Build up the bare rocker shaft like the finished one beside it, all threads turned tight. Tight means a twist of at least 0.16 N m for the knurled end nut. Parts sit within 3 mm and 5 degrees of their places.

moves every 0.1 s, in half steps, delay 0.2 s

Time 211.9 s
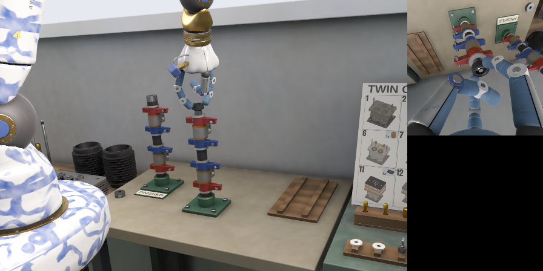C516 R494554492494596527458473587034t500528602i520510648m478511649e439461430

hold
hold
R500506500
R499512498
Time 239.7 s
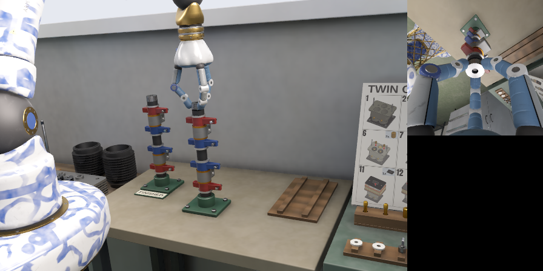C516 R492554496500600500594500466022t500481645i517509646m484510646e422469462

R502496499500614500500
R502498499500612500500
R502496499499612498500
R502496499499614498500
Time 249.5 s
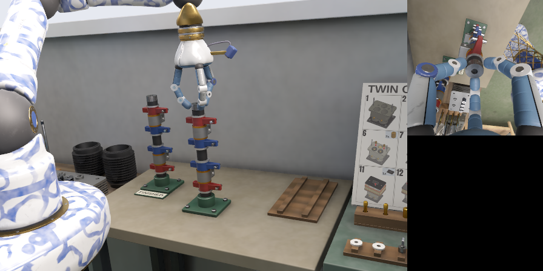C516 R492554496500600500449500414033t500476646i521512646m478512646e413485481

R498498501500386500500t500497501
R500498500499388503500i501500501
R500500500499386503500e518472467
R500500500500386500500i501500500
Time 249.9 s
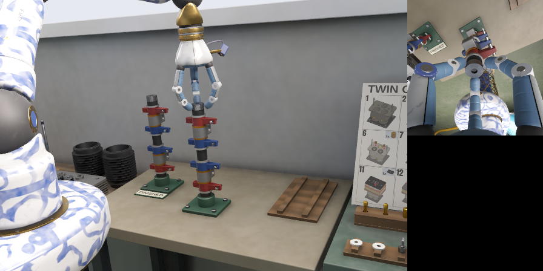C516 R492554496500600500528500404035t500474646i522513646m478513646e416477474

R500500500501386502500
R500498500501388502500
R500500500501388502500e517480472
R497500499500386500500
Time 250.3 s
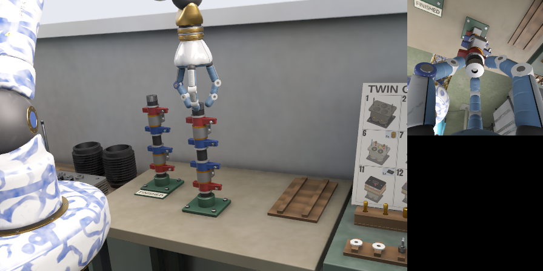C516 R493554496500600500590500457036t500474647i523513646m478513646e420471466

R500500500500386500500
R502498499499388503500
R500498500499388503500e516492479
R500500500500386500500
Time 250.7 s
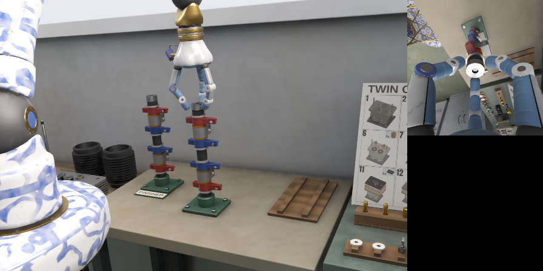C516 R492554496500600500593500537036t500474647i523513646m478513646e424468460

R500500500500386500500
R500500500501386502500
R501500502499394503500
R500500500500434500500
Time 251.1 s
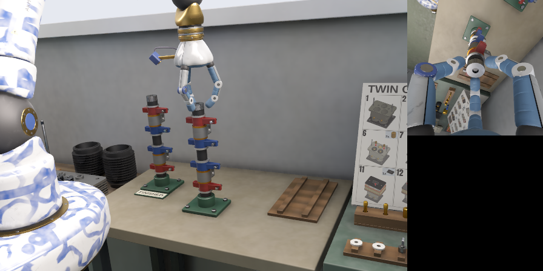C516 R493554496500600500535500594036t500474647i523513646m478513646e427466455

R500498500500474500500
hold
R500500500
hold
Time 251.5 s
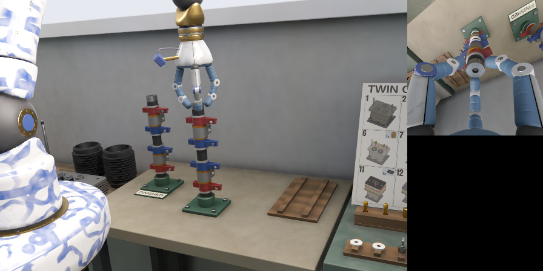C516 R493554496500600500495500600036t500474647i523513646m478513646e429465454

hold
R500500500500502500500t500505500i496498500m504498500
R500500500500504500500
R500500500500506500500t500505500i496498500
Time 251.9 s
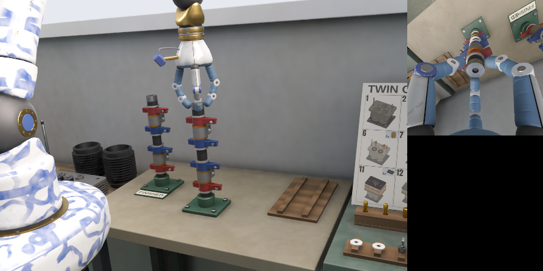C516 R493554496500600500496500600035t500474647i523513646m478513646e428466454

R499500498500506500500t500505500i496498500m504498500
R500500500500504500500t500501500i500499500m504498500
R500502500500506500500t500501500i499499500m500499500
R500502500500514500500t500510495i487492493m512493493e494502510
